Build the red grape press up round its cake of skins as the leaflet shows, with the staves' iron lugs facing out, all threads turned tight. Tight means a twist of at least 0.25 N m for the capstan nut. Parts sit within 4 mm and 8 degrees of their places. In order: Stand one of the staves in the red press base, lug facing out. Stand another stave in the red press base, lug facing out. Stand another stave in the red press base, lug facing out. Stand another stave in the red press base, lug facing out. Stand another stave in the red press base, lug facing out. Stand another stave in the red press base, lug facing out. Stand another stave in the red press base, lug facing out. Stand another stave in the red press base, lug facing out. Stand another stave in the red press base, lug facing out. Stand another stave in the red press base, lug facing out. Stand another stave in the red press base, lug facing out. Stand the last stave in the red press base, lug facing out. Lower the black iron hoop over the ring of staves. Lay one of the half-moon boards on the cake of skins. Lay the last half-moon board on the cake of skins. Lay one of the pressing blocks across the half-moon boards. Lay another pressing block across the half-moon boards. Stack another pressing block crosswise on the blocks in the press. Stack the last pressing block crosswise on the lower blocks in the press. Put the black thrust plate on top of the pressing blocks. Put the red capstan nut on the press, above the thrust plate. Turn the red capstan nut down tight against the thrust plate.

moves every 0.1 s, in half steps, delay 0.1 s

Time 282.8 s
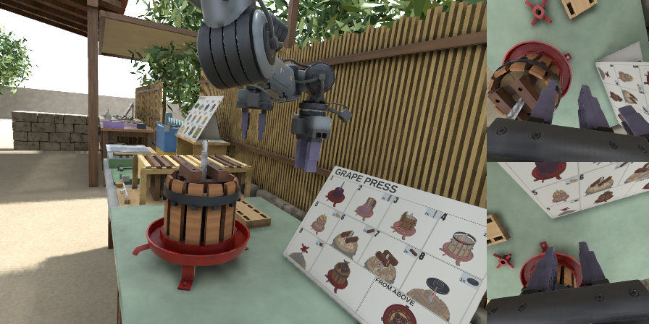C510 R544530423500600500534500406034e498476358 L510517450500600500598500482034e480419510

L447556566500448500500
L441560572500440500500
L441560574500436500500
L443560575500432500500e417522542
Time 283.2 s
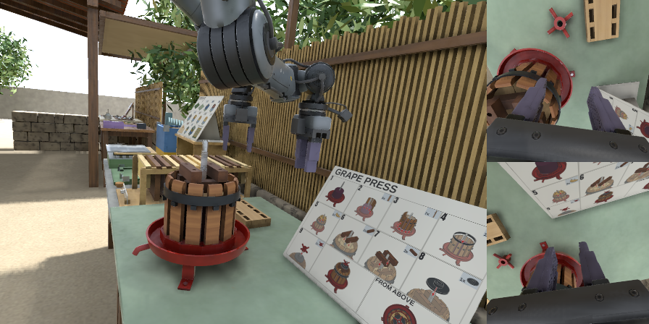C510 R544530423500600500534500406034e498476358 L499528463500600500598500519062e465426520

L443562575500428500500e417518536
L443560573500426500500e416518530
L441560572500426500500e416518525
L443560573501426498500e419516520
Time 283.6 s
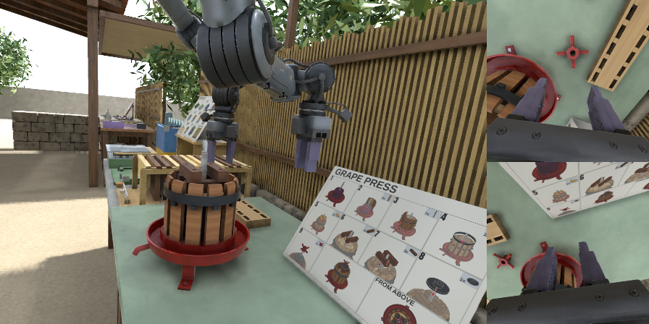C510 R544530423500600500534500406034e498476358 L486542480500600500573500568062e447431528

L443560575501426498500e425512514
L443560575500428500500e433510508
L443560573498430499500e441512504
L443560573498432499500
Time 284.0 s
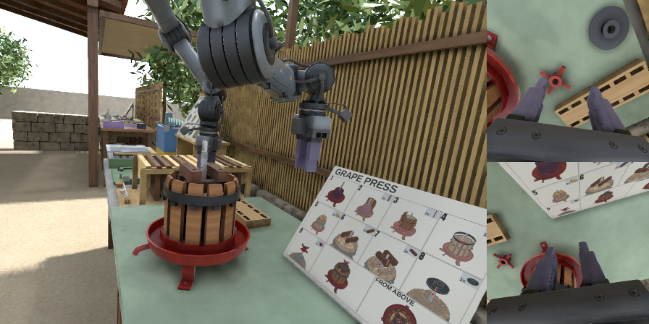C510 R544530423500600500534500406034e498476358 L473556497500600500525500597062e430434531

L441560572500436500500
L443558573501440498500
L446556570501446498500
L457544554500460500500
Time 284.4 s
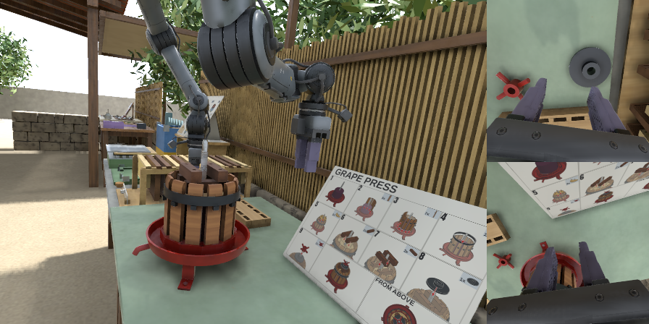C510 R544530423500600500534500406034e498476358 L460569513500600500475500597062e420438530

L473528534500476500500
L489514516500488500500
L496504505
hold
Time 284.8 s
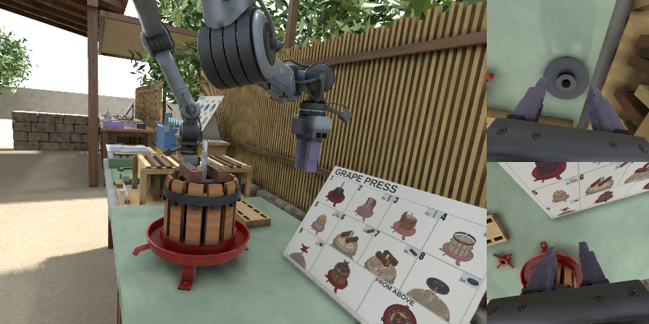C510 R544530423500600500534500406034e498476358 L453576522500600500454500589062e417441528

hold
L510508503
L519518508e528514491
L521534506502502501500
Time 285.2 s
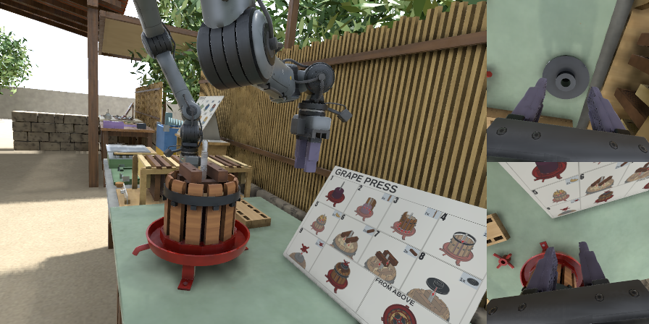C510 R544530423500600500534500406034e498476358 L454578522500600500454500589062e417441528

L517548505
L506558500
L502556501
L499542502
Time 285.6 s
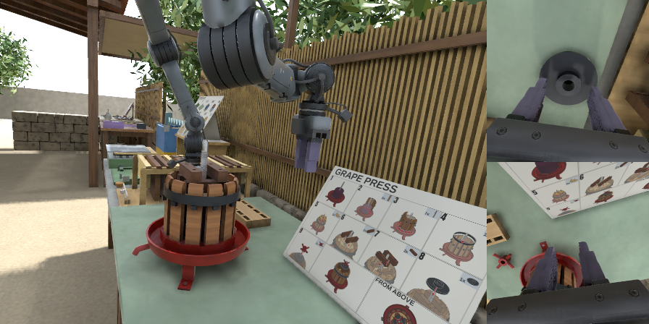C510 R544530423500600500534500406034e498476358 L457589523500600500455500589062e425449522

L499526502
L500514500
L500504500
hold
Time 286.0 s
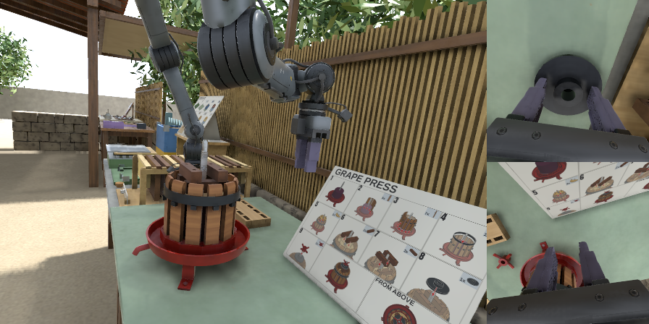C510 R544530423500600500534500406034e498476358 L457594523500600500455500589062e428455516

hold
L500500500500500500466
hold
hold
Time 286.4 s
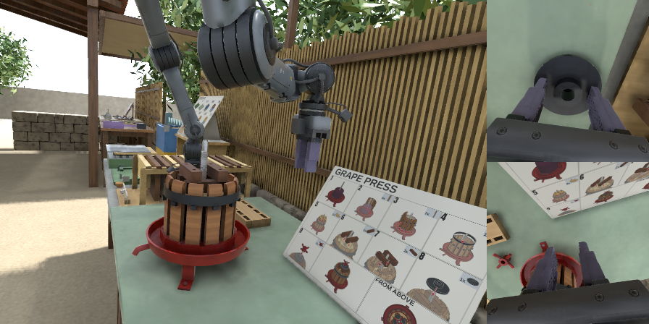C510 R544530423500600500534500406034e498476358 L457594524500600501455499589062e428455516

hold
hold
hold
L500496500
L500476500
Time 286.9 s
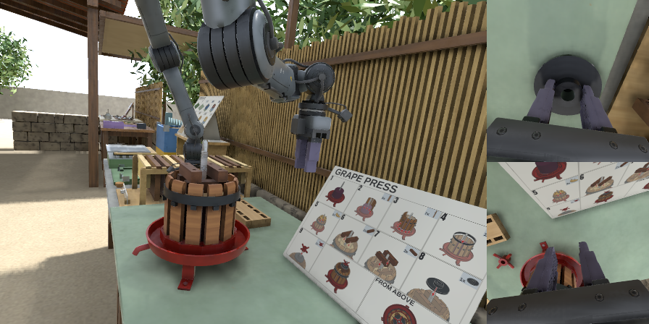C510 R544530423500600500534500406034e498476358 L457594524500600501455499589039e428455516

L502450499500504500500
L506424485500518500500e476438553
L511404464500532500500e476430555
L513402448500540500500e478436546
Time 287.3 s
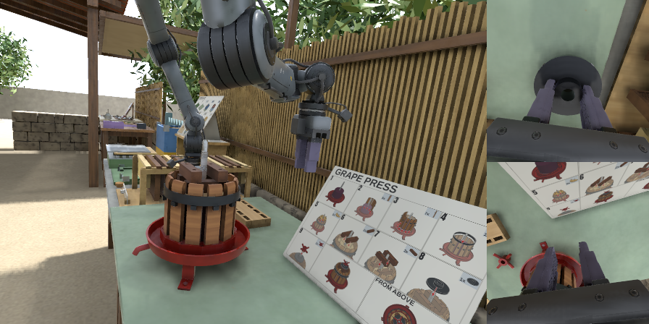C510 R544530423500600500534500406034e498476358 L457584522500600501461499592039e424447524

L514408439498544499500e486446535
L517412436498546499500
L517412436500548500500
L517412434499550502500
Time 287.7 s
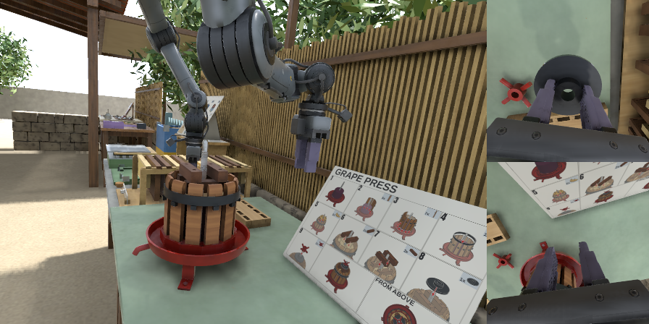C510 R544530423500600500534500406034e498476358 L461563509500600501493499600039e420434532

L517412434498552501500
L517414434498552499500e520472510
L516416432500554500500
L519418426500554500500
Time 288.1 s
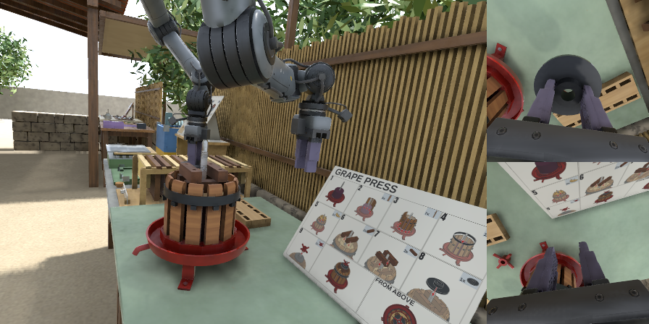C510 R544530423500600500534500406034e498476358 L464544495500600501532499595039e422427536

L520420425498554501500
L520424423498554501500
L522428419500554500500e586496483
L523434413500554500500e606496473
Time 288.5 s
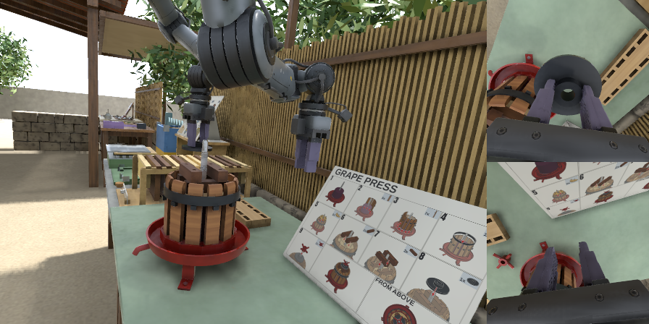C510 R544530423500600500534500406034e498476358 L468526478500600500568500573039e432424535

L524442409500552500500e629482458
L524452405500550500500e651462440
L525458401500548500500e655450420
L523464398499546502500e643448402
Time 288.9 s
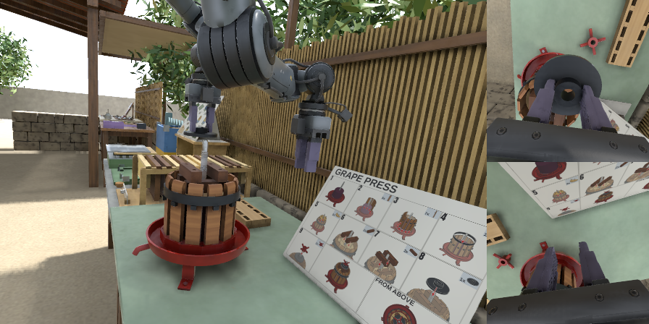C510 R544530423500600500534500406034e498476358 L473514458501600500592499540039e460420526

L526468397499544502500e621458394
L526480397500542500500e600468387
L522492404498538499500e575474393
L513514441498524499500e539494432
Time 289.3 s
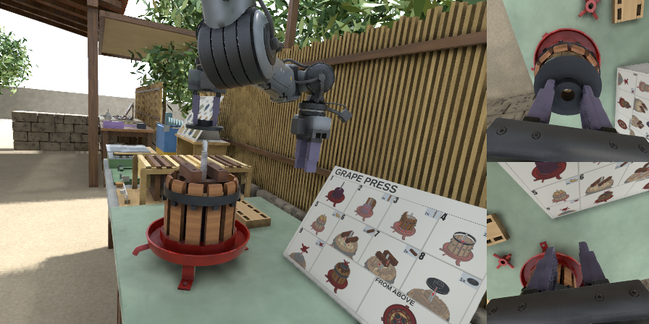C510 R544530423500600500534500406034e498476358 L478508436500600501600500506039e488411502

L506528481500510500500e509516476
L500520500e497518497
Le498504499
L502498501
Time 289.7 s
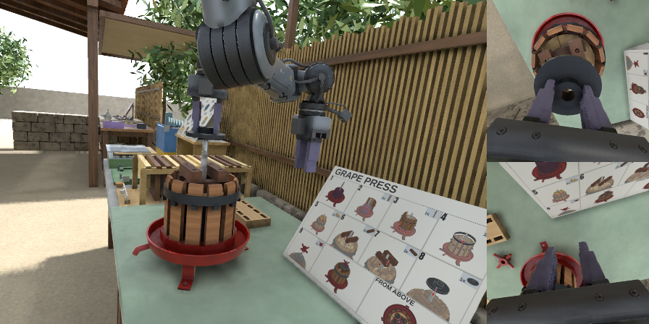C510 R544530423500600500534500406034e498476358 L480512428500600500600500495039e493413493

hold
hold
L499500502
L499506502498500499500
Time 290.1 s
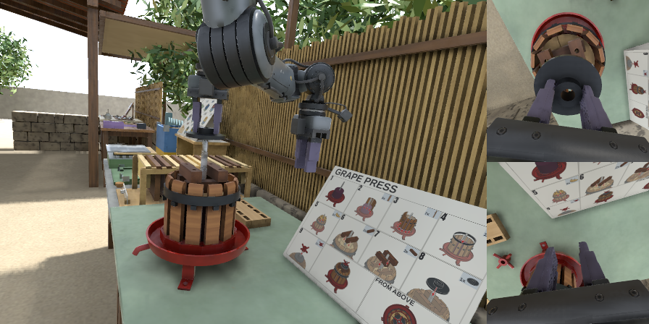C510 R544530423500600500534500406034e498476358 L480513428500600500600500495039e493412493

L499512502
L499516502
L500520500
L502522501
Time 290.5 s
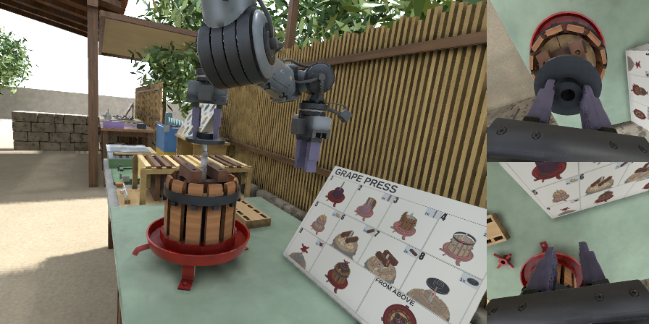C510 R544530423500600500534500406034e498476358 L480516428500600499600500495039e492415494

L500520500
L500518500
L500524500
L502532501
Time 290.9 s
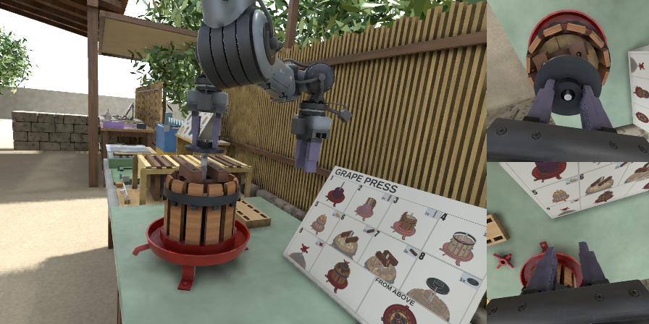C510 R544530423500600500534500406034e498476358 L480522428500600499600500495039e491418494

L500536500e496520493
L500534500e496518491
L500526500e497514495
L500514500
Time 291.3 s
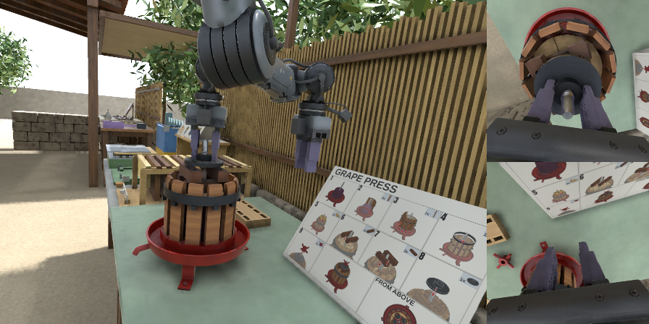C510 R544530423500600500534500406034e498476358 L480530428500600500600500495039e490423493

L502504501
hold
hold
L500496500
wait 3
L500500500500500500518
hold
hold
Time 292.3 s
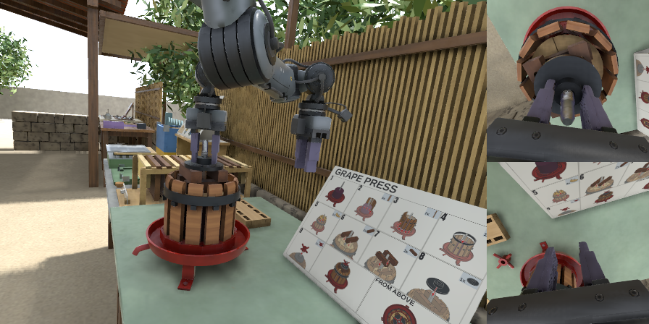C510 R544530423500600500534500406034e498476358 L480532428501600499600499495039e489425492

hold
hold
hold
L500492500
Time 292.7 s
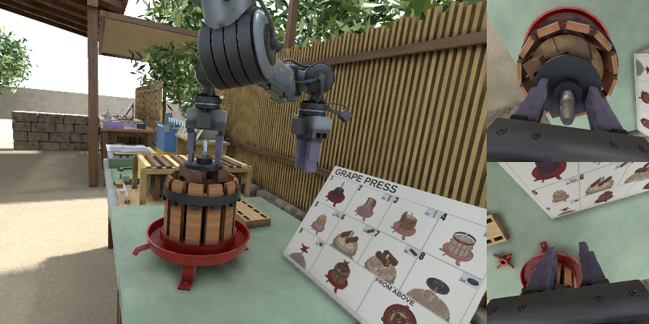C510 R544530423500600500534500406034e498476358 L480532428500600499600500495057e489425492

L500472500
L499446502
L501418502500496500500
L501424517500486500500
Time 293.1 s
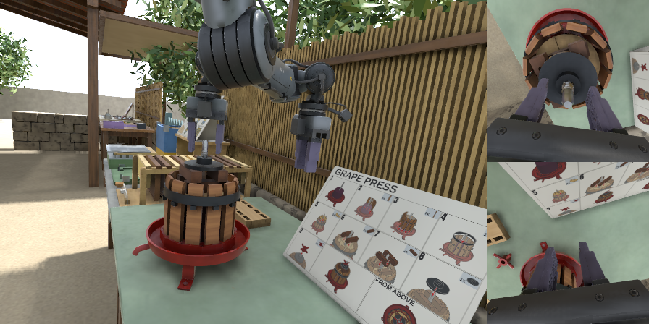C510 R544530423500600500534500406034e498476358 L480523428500600499600499495057e490421493

L501472552500468500500e478470554
L501520582500452500500
L500544592500444500500
L501556588499440502500
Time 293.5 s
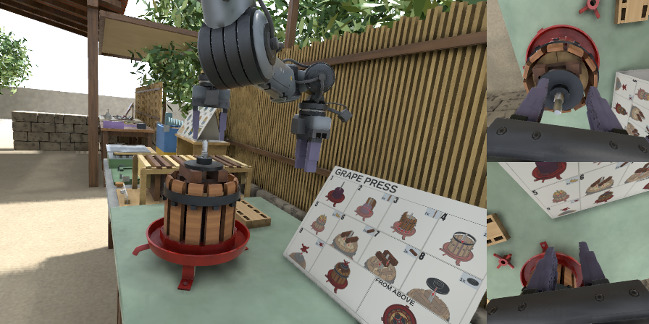C510 R544530423500600500534500406034e498476358 L481519441501600499597499523057e485415505

L501566582499438502500
L502576573500434500500e435536546
L502582565500432500500e434546533
L503586561500434500500e426560526
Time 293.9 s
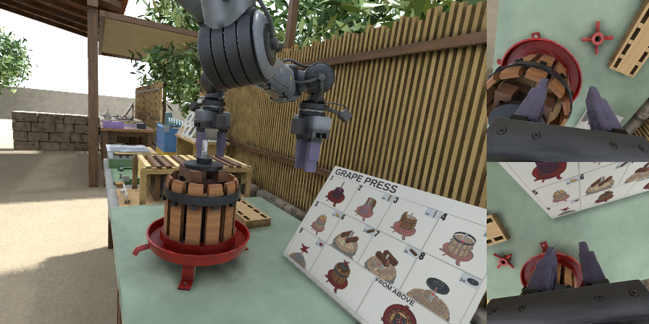C510 R544530423500600500534500406034e498476358 L481532457500600499579500562057e470421519

L502588559500434500500
L501590554500434500500
L502590551500436500500
L502592551500440500500
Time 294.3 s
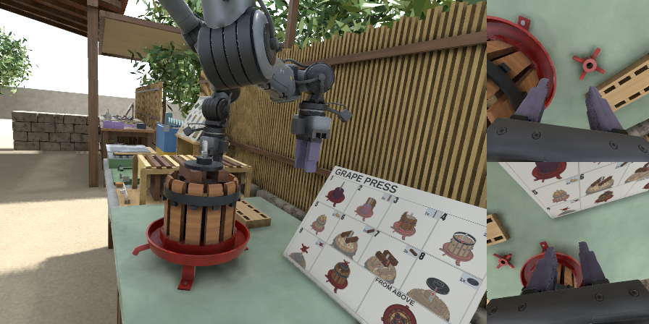C510 R544530423500600500534500406034e498476358 L481555471500600500532500595057e456434522

L502592551501444498500e475546480
L501582546501452498500e483540478
L501560534500466500500
L501534519500482500500
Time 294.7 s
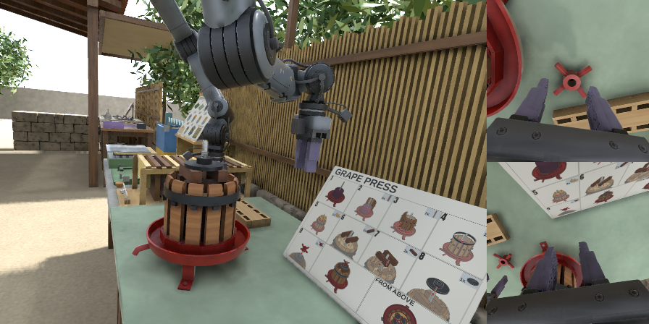C510 R544530423500600500534500406034e498476358 L481574482500600500493500600057e450444518

L502514509501492498500
hold
hold
hold
hold
